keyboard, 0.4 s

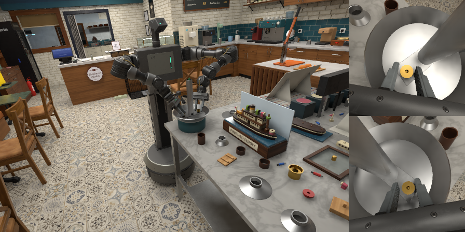R 12 558 1154, 58 79 -18, -28 0 -96, 33. L 121 560 1201, -26 79 -55, -91 -1 41, 33. Base. Camera 680, -4 44 89, 100 9 0

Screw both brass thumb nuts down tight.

R> f1 s1 q35 L> q23
